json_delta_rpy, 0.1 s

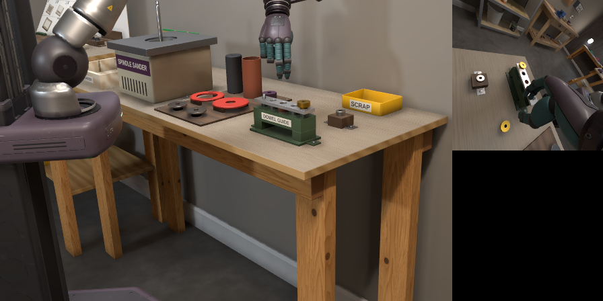R 549 172 130, 0 0 -100, -15 -99 0, 35, tips 15 22 124, 24 72 125, 6 72 125, -10 40 66, -22 39 59. Base. Camera 411 -1158 421, -1 94 -34, 100 -1 -6

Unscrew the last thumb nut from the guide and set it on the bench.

{"arm": {"position": {"x": 4.1, "y": -22.6, "z": -0.5}, "rotation": {"roll": 0.1, "pitch": 0.1, "yaw": -6.2}}}
